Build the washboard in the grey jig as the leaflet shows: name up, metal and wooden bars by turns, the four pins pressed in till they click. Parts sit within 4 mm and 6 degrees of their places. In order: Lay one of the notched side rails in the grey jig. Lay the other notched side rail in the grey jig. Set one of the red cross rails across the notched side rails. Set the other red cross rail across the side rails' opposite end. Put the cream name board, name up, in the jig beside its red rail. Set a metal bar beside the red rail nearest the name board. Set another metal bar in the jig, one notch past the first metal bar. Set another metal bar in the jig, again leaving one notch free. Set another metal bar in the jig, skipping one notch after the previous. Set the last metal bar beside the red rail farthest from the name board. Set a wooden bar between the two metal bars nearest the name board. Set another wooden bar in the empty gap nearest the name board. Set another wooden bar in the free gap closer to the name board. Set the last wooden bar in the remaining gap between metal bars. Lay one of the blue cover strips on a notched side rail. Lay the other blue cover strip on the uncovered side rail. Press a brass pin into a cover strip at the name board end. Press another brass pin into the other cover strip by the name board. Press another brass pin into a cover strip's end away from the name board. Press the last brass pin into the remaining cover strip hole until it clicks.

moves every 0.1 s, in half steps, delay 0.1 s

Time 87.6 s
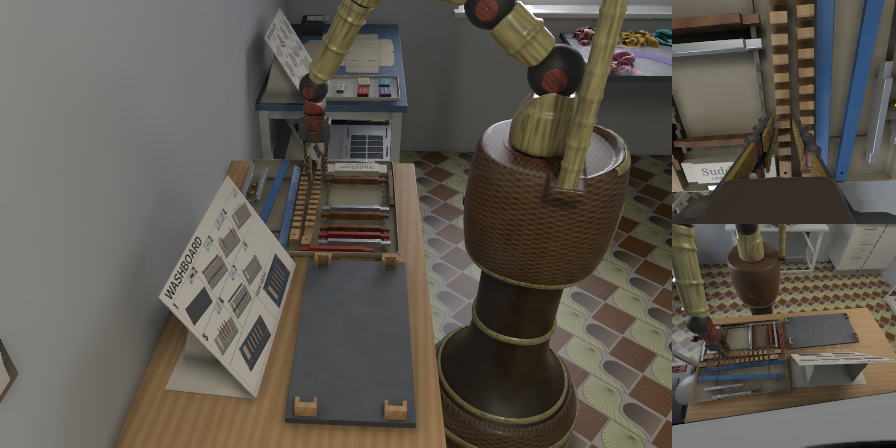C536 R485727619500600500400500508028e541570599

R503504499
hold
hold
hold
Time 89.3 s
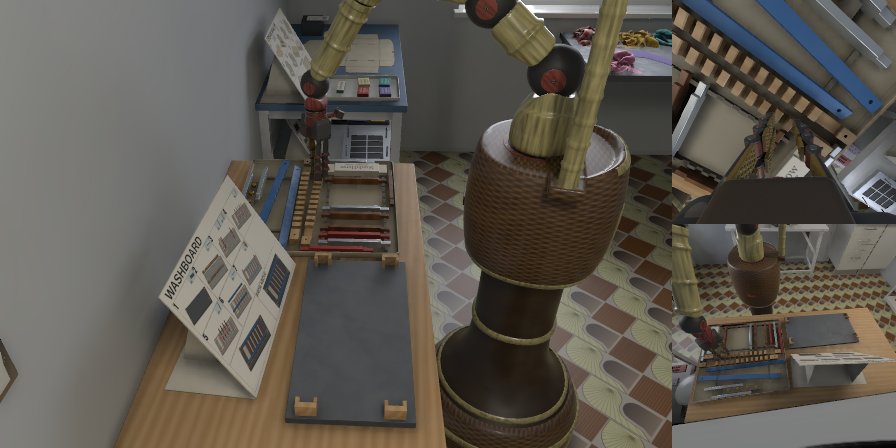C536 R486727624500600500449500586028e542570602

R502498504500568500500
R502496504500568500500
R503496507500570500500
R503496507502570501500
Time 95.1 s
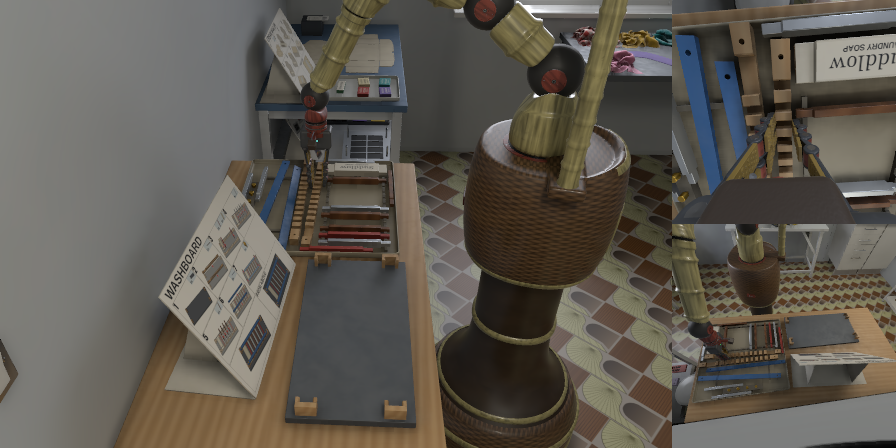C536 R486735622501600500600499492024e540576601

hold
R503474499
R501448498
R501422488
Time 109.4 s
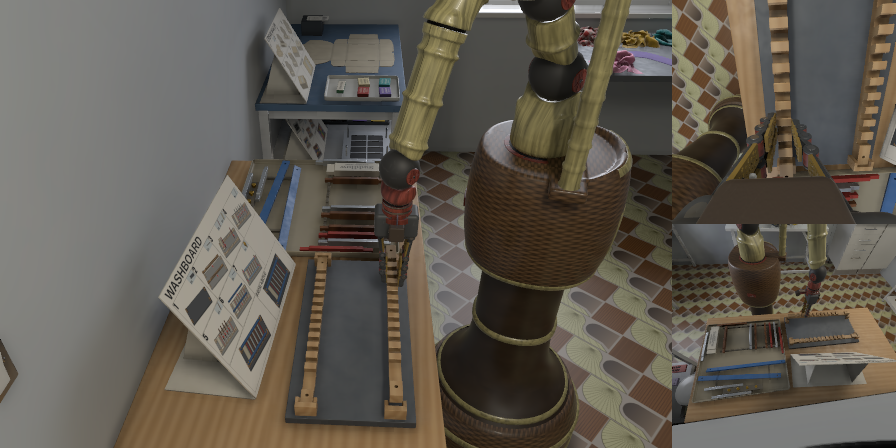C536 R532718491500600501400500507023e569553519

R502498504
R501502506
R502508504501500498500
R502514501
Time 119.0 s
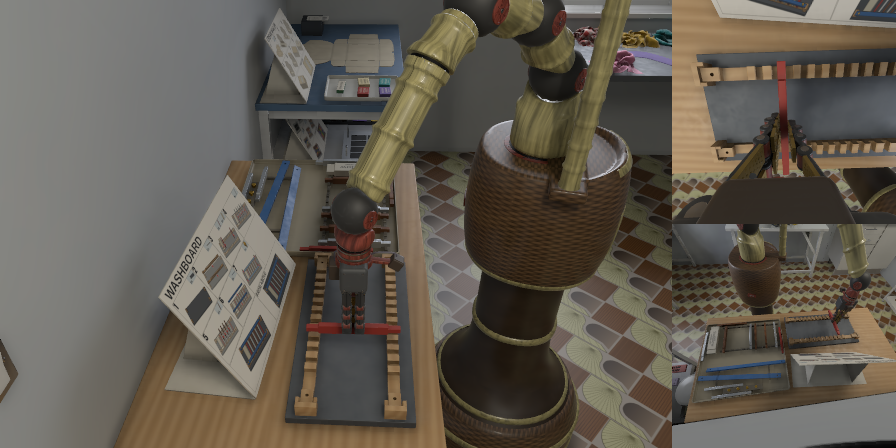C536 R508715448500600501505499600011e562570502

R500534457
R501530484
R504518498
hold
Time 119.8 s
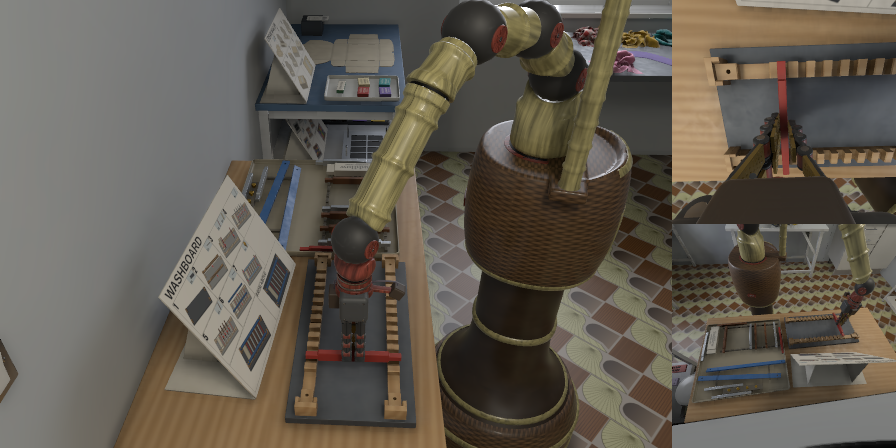C536 R507723439500600500505500600011e561580495

R499512504
R502512504
R503512502
R503512502
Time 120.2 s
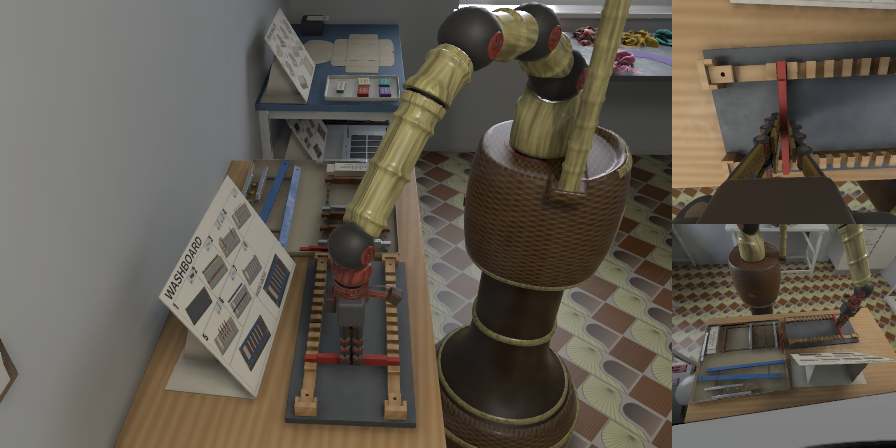C536 R507726440501600501507499600011e560583494

R502510501
R502506501
hold
hold
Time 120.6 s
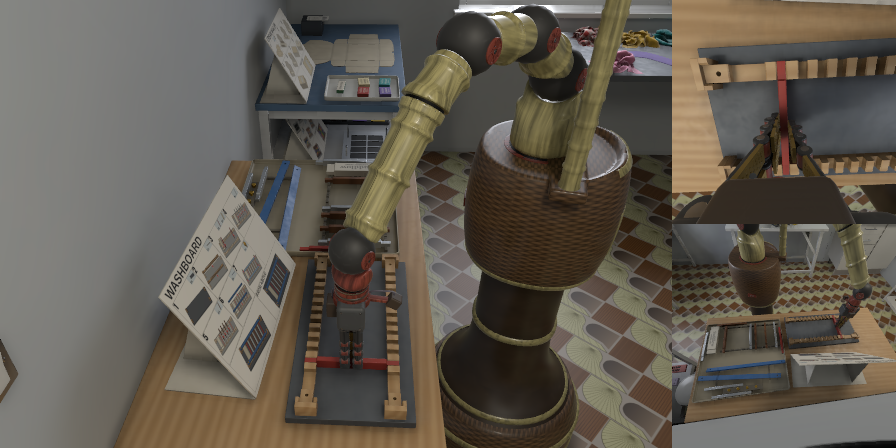C536 R507729440501600501506499600011e559585493

hold
R502498501500500500514
R502498501500500500505
hold
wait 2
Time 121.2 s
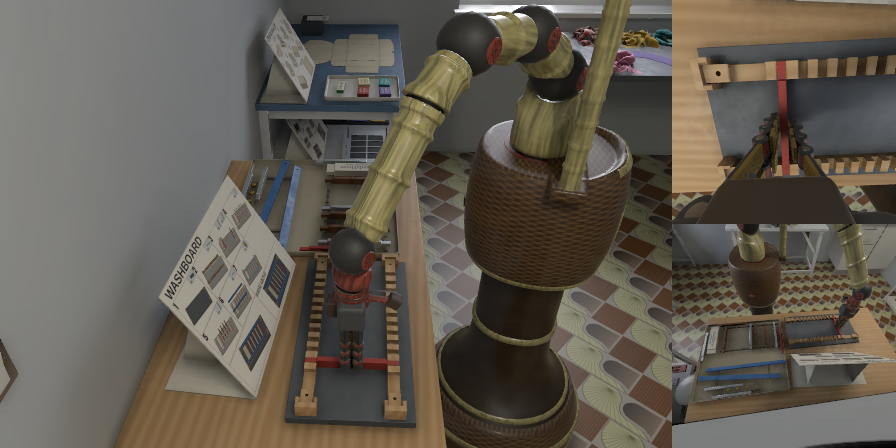C536 R507729440501600501506499600017e559585493

hold
hold
hold
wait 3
R503474502
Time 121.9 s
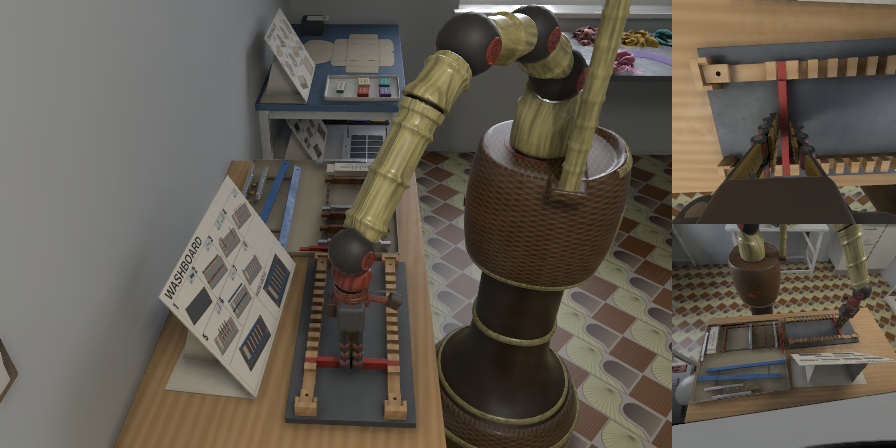C536 R507729440501600501506499600016e559585493

R504452508
R500438532
R500444565
R495460598
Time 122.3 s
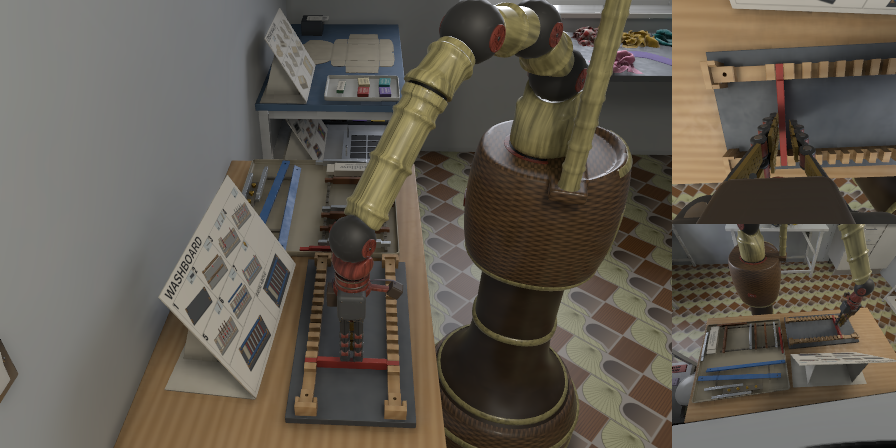C536 R507722442500600501506499600016e561578496

R493476621
R493490635
R493494635
R495498636
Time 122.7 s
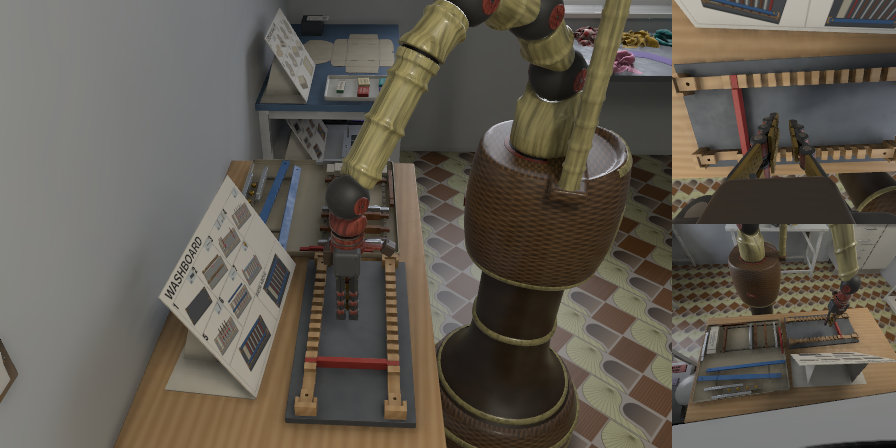C536 R505716466501600500506500600016e560567510

R493498635
R493498635502498501500
R494498638
R494496638
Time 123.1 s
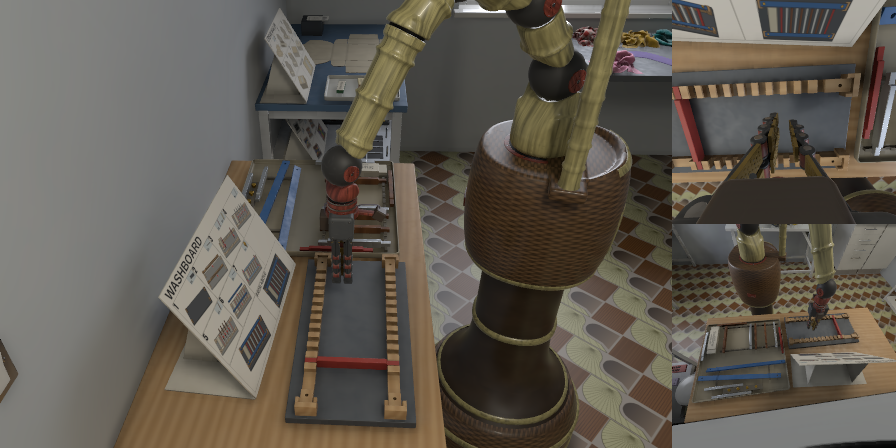C536 R503716495501600499506500600016e557560525

R493498635
R493506628
R495518619
R497534594503498499500
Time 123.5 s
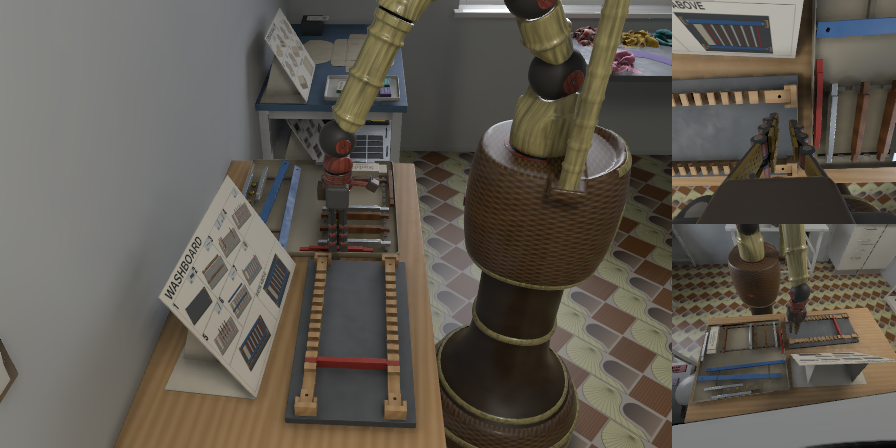C536 R501717523500600499506501600016e554557541

R497544565
R497544534
R501536513
R503518502
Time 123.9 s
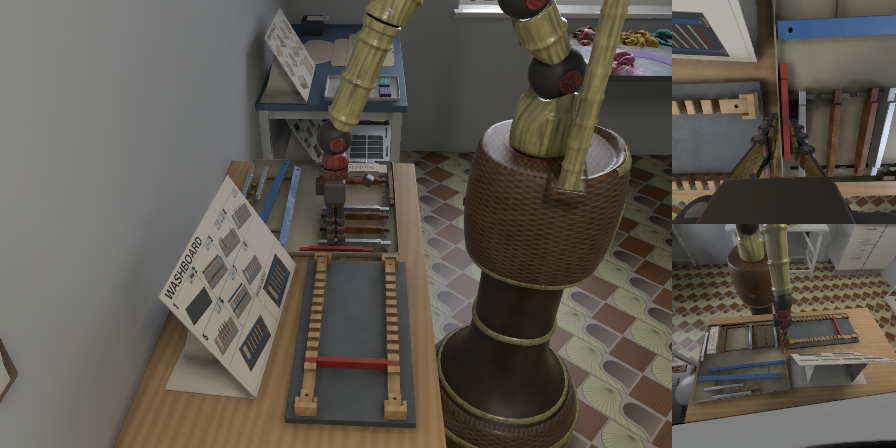C536 R500725538501600500505500600016e548563549

hold
hold
hold
R501504503
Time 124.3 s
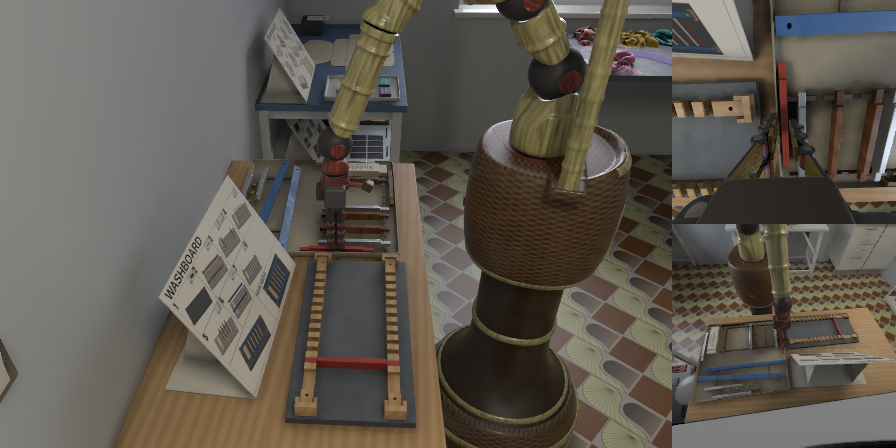C536 R500728538501600500505500600016e547565548

R501512503
R501514503
R502512501
R502506501
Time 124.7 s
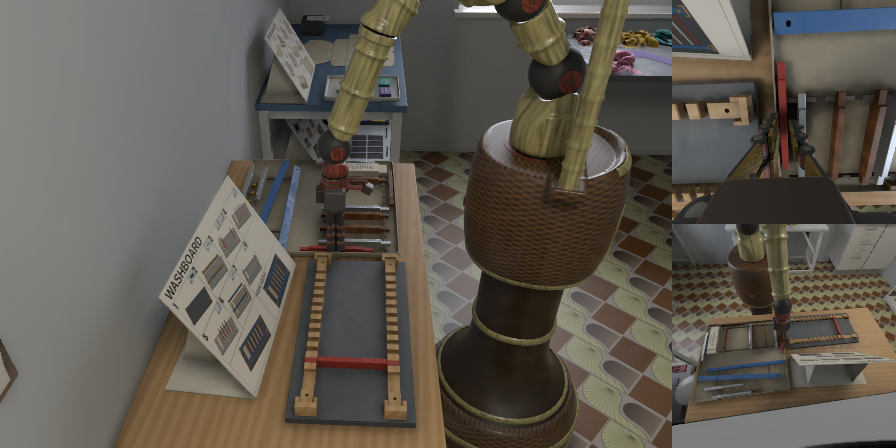C536 R500731539501600500505500600016e546567548

R504502501
hold
R503498502500500500483
hold
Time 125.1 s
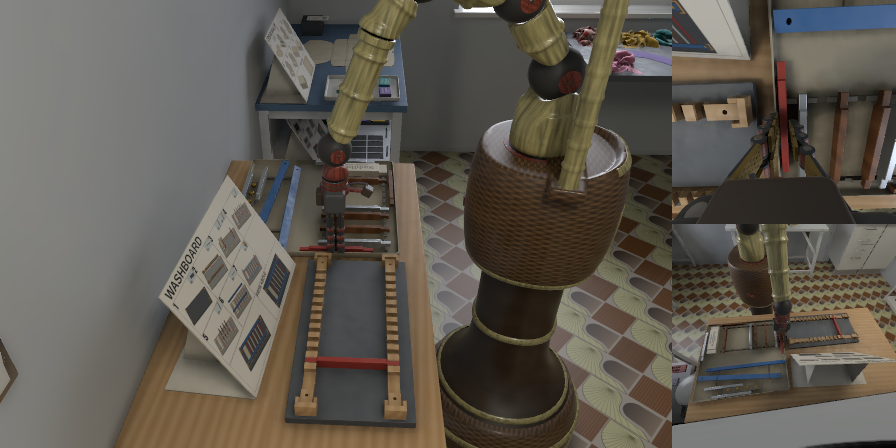C536 R500732539501600500505500600016e545568548

hold
hold
R503496499
hold
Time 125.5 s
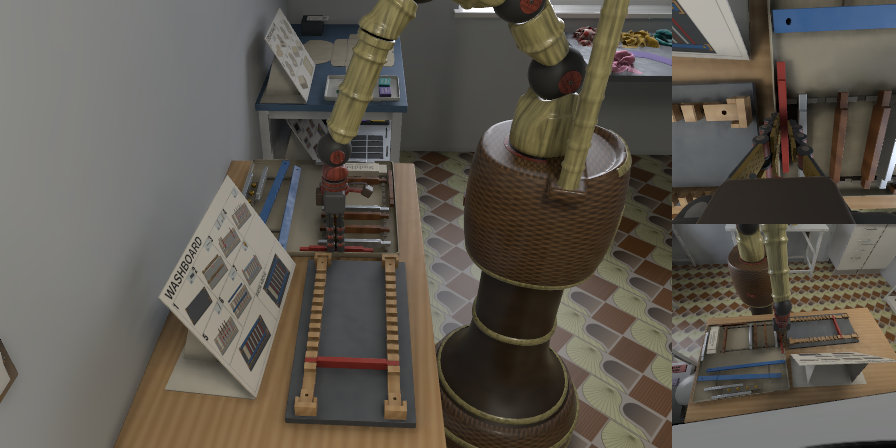C536 R500732539501600500505500600012e545568548

hold
hold
hold
hold
R502478501
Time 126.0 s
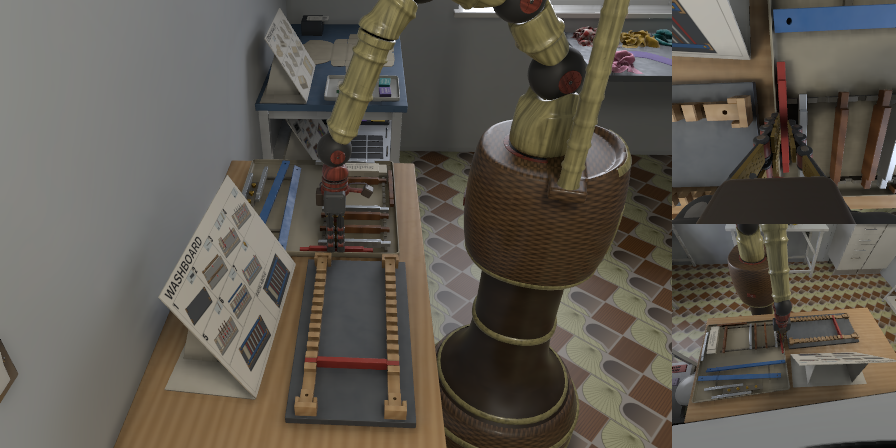C536 R500732539501600500505500600011e545568548

R502456501
R504434498
R511428488
R521442451
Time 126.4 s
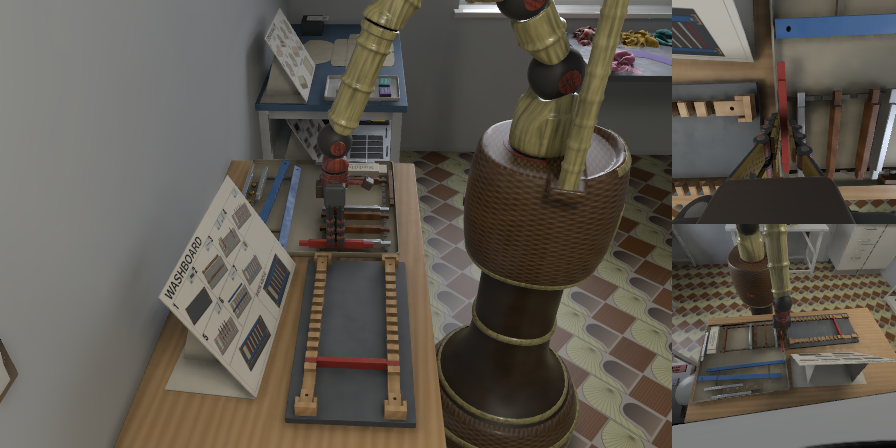C536 R500725538501600500505500600011e549562549

R535464415
R541486400500502500500
R539498403
R535508420498502499500
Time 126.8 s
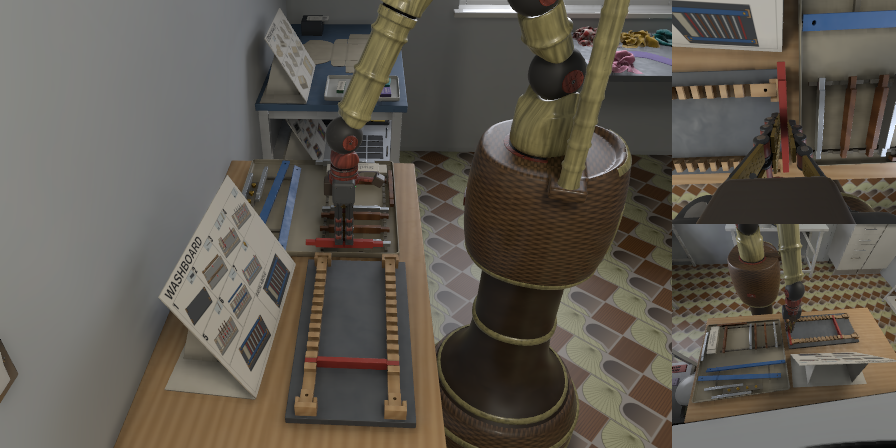C536 R506716523500600501505499600011e556556540

R527512439
R517518463
R509522482
R505514496
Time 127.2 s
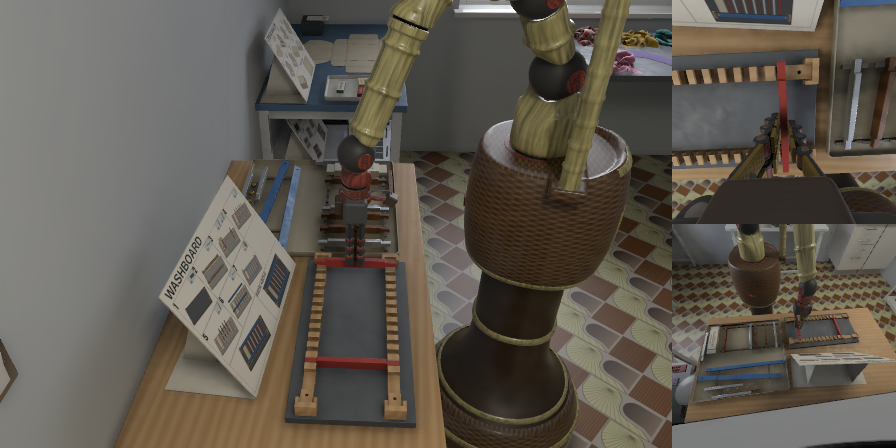C536 R511719509501600501506499600011e558558531

hold
hold
hold
R502502501
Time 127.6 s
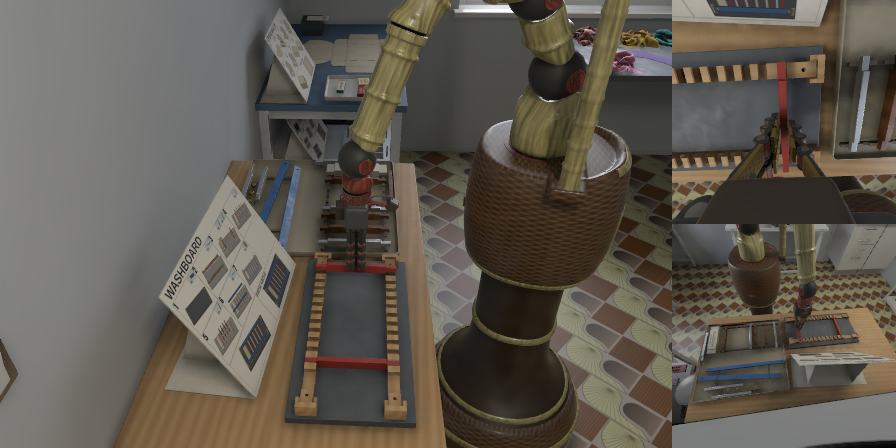C536 R512722509501600501506499600011e557559530

R500506500
R500510500
R502510501
R503512502
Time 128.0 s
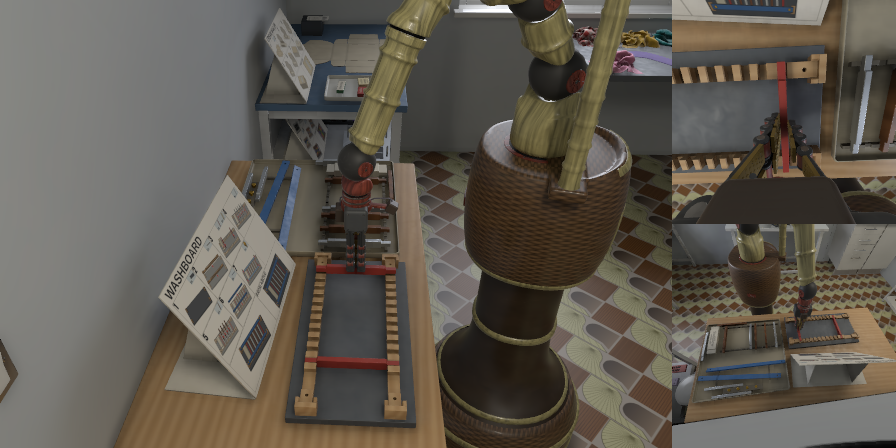C536 R511723508501600501506499600011e556561530

R502512501
R502510501
R502506501
hold
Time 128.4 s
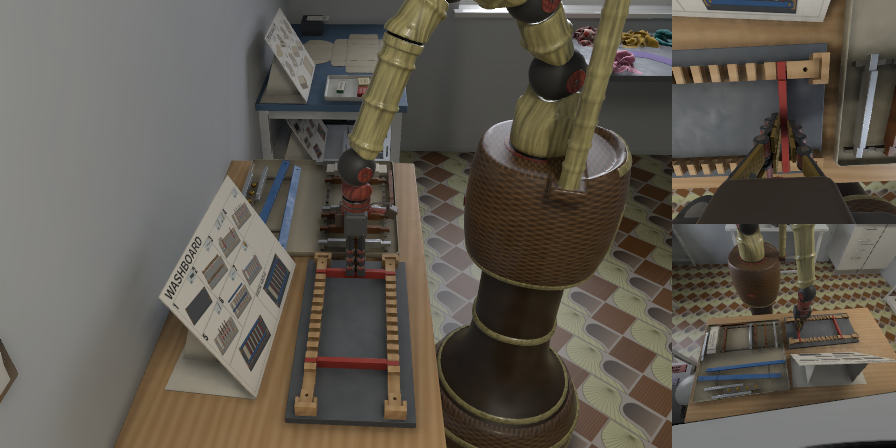C536 R511727509501600501506499600011e555563529

hold
hold
R504496501500500500514
R503496499500500500506
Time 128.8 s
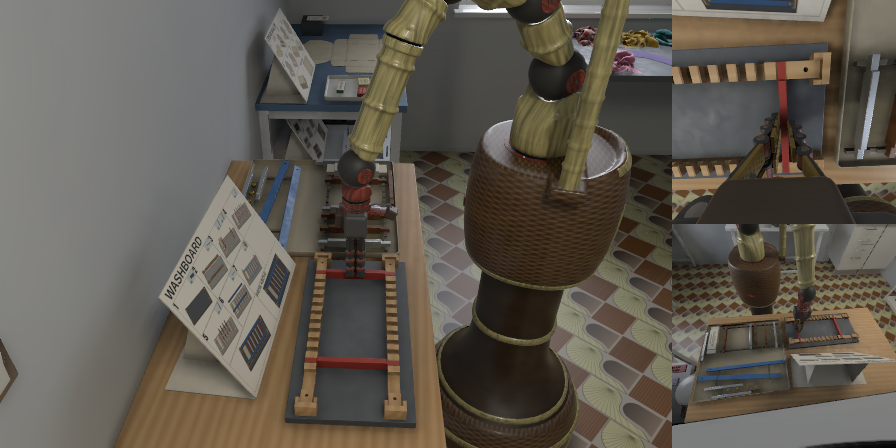C536 R511727509501600501506499600011e555564529

R502496501
hold
hold
hold
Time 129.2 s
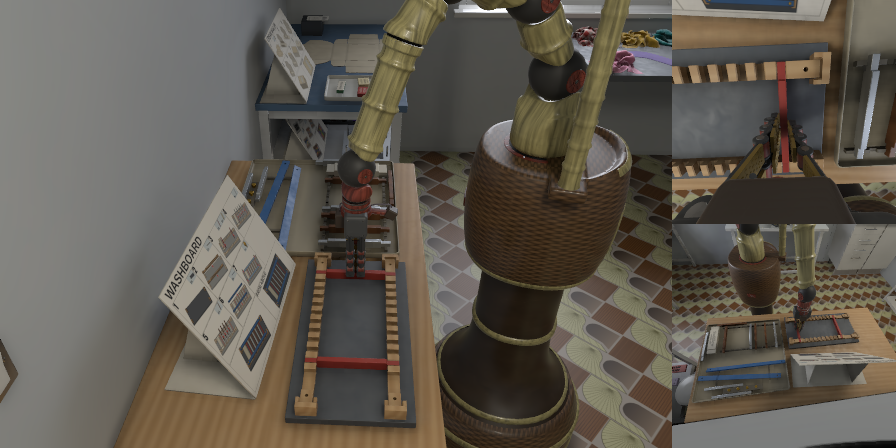C536 R511727509501600501506499600015e555564529

hold
hold
R503476502
R503454509500502500483
R504444537501506503500
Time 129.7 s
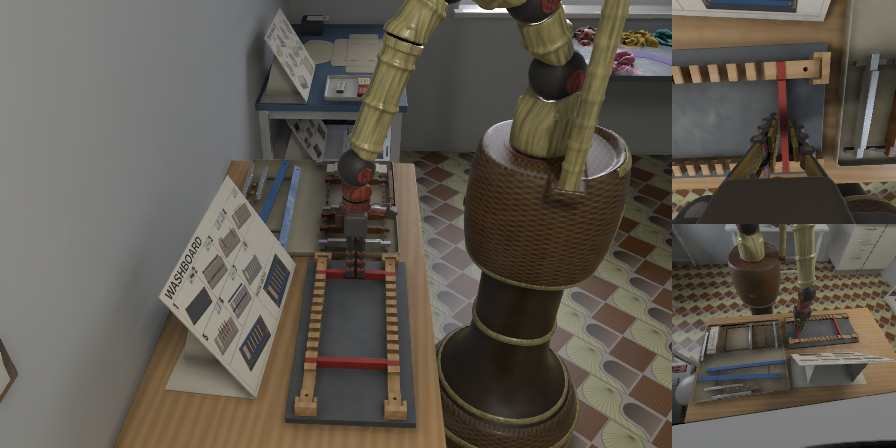C536 R511726509501600501506499600017e555562530

R506450569501512506500
R509466602502522508500
R507480623502530511500
R507492633504536512500
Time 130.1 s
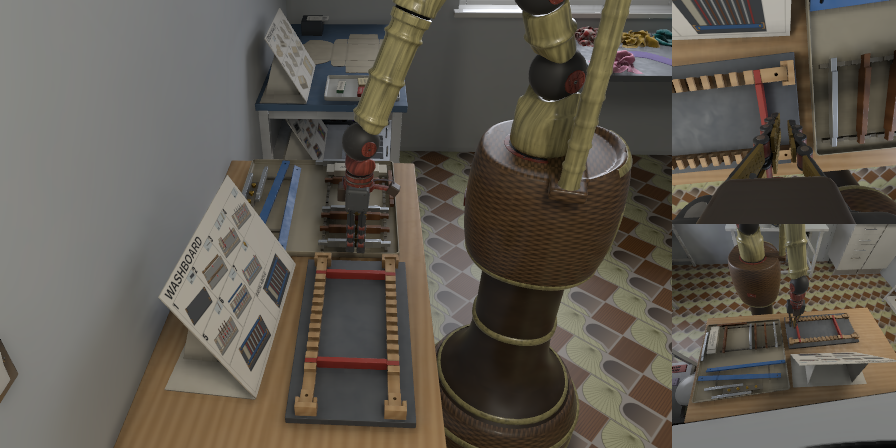C536 R512716522497600501515500599008e560553539

R508496635507540514500
R511498635509546516500e510496557
R511496635510548517500
R510496636513550516500
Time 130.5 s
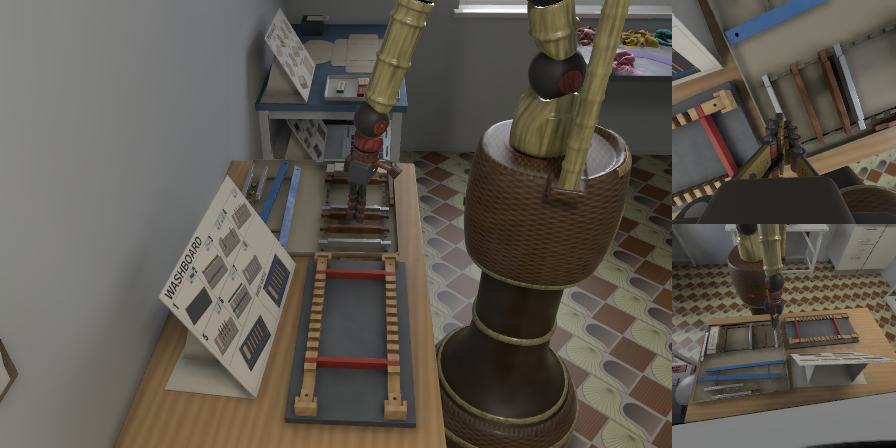C536 R513715550488599506543500590000e563550554

R510496636518554517500
R510494636518554517500
R508494638519554515500
R508496638520554513500
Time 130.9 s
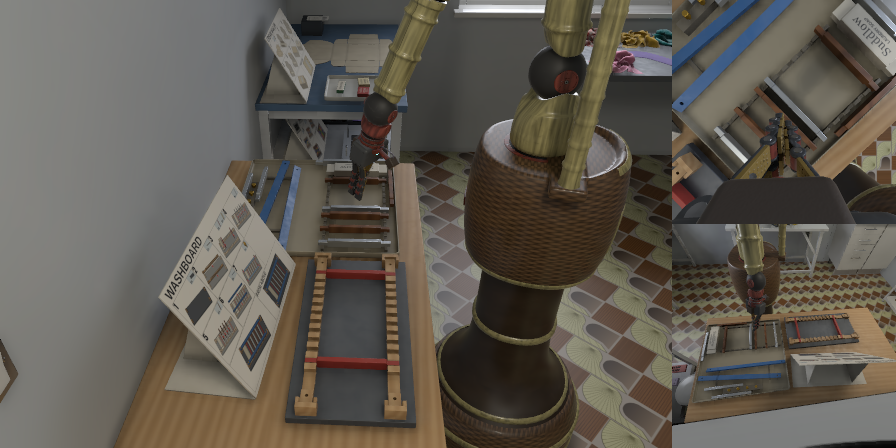C536 R515715579482596520574500568000e576555565

R507496637522554510500e512538529
R508494638522550507500
R511496638522548507500
R511494638520546506500
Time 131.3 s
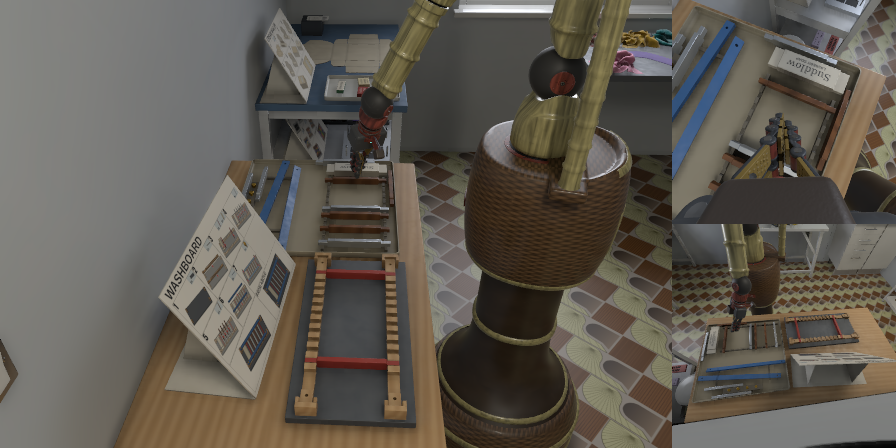C536 R516715608487591539594499535000e579562573

R512496636519542503500
R510504629518534502500
R510518618514528500500
R508530592512520501500
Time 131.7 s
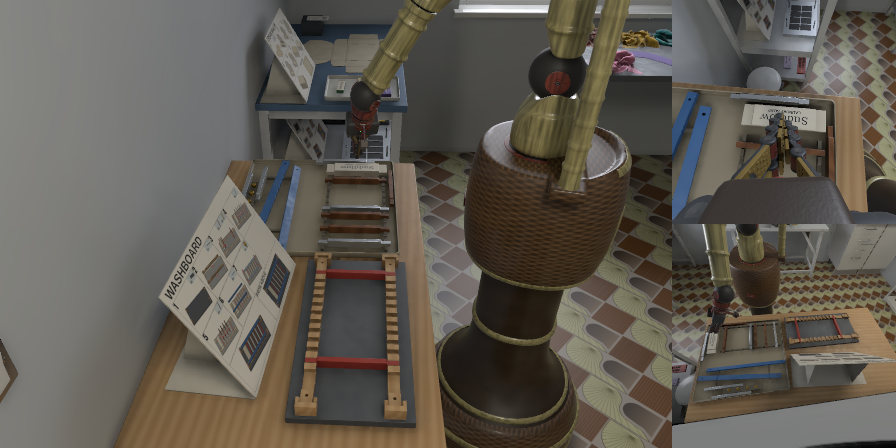C536 R518716636498585552600499505000e576570583

R505540564509512501500
R505540532
R502532511
R502518501502500501500
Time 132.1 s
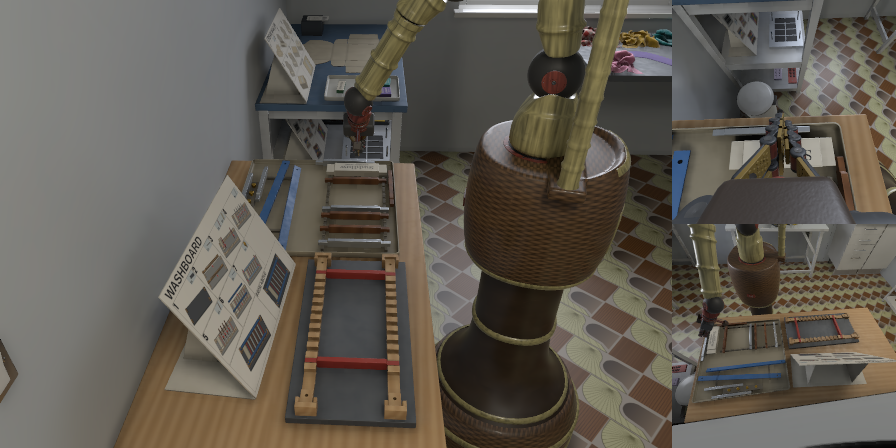C536 R519724651504583556600499495000e571579590

hold
hold
hold
hold
hold
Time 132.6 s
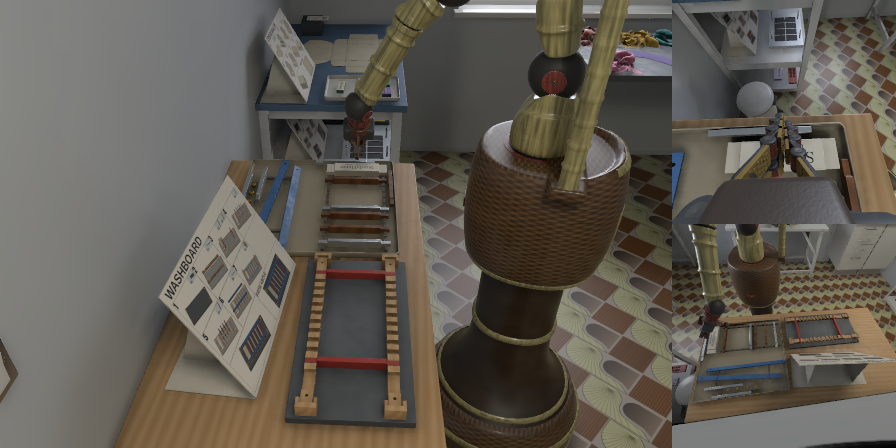C536 R519727651504583556600499495000e571582590

R499498497
hold
hold
hold
R503504502
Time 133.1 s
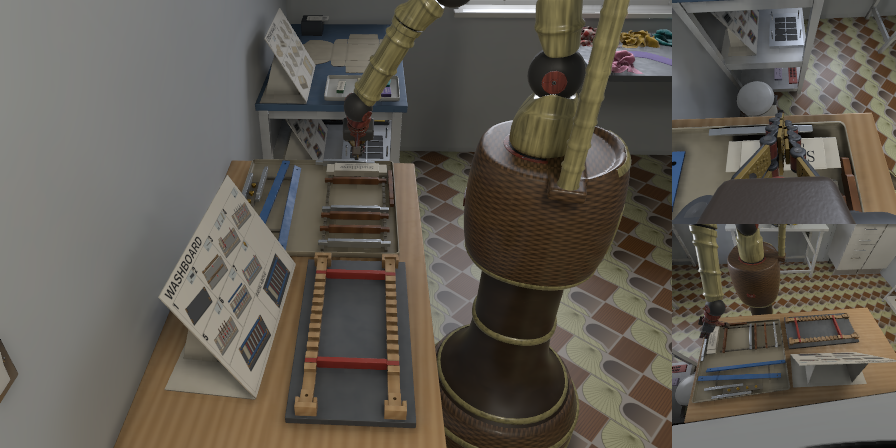C536 R519727651504583556600499495000e570582590

R503510502
R503512499
R503508499
R503506499
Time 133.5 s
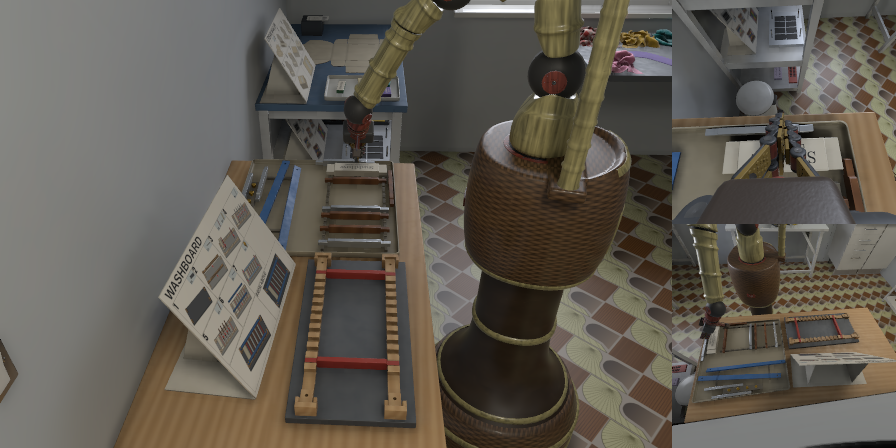C536 R519729651504583556600499495000e570583590

R503504499
R502500494
R502498487
R502494487
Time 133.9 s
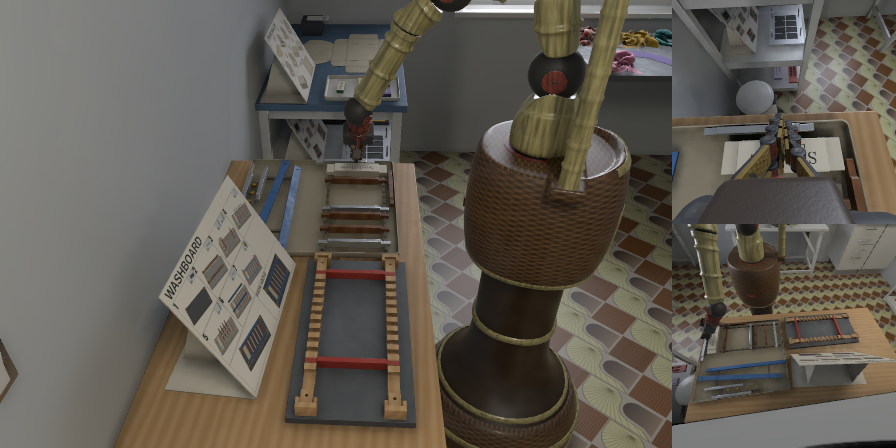C536 R519730651504582556600499495000e569584590

R502490494
hold
R502494501
hold
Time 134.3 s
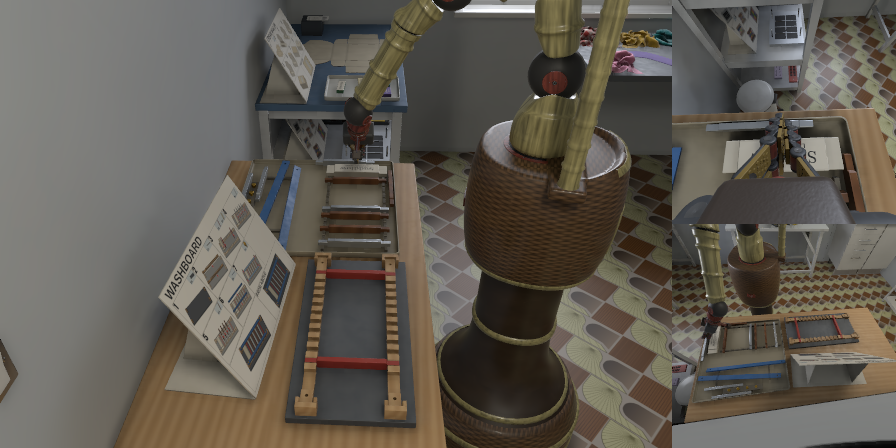C536 R519729649504583556600499495000e570584589

hold
R501486491498496499500
R498478484495490497540
R499482487489478488540
R502492494483466482540
